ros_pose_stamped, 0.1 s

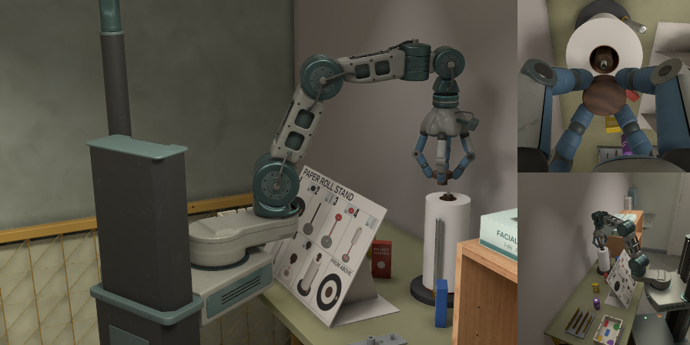R 459 -378 306, 0 0 -100, -33 94 0, 39, tips 0 -29 156, 30 0 157, 0 30 157, -29 0 157. Base. Camera -1121 -1092 808, 75 60 -28, 62 -78 -3
pose: {position: {x: 0.4589, y: -0.3777, z: 0.3062}, orientation: {x: -0.166, y: 0.986, z: -0.002, w: 0.000}}
gripper: {position: 0.0394}
thumb: {thumb_x: 0.0000, thumb_y: -0.0286, thumb_z: 0.1563}
index: {index_x: 0.0298, index_y: 0.0000, index_z: 0.1565}
middle: {middle_x: 0.0000, middle_y: 0.0298, middle_z: 0.1571}
ring: {ring_x: -0.0287, ring_y: 0.0000, ring_z: 0.1568}
base: {forward: 0.0000, left: 0.0000, turn_left: 0.000}

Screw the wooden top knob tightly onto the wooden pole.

pose: {position: {x: 0.4575, y: -0.3805, z: 0.3051}, orientation: {x: -0.169, y: 0.986, z: -0.004, w: 0.001}}
gripper: {position: 0.0247}
thumb: {thumb_x: 0.0000, thumb_y: -0.0007, thumb_z: 0.1414}
index: {index_x: -0.0114, index_y: 0.0000, index_z: 0.1299}
middle: {middle_x: 0.0000, middle_y: -0.0124, middle_z: 0.1294}
ring: {ring_x: 0.0124, ring_y: 0.0000, ring_z: 0.1293}
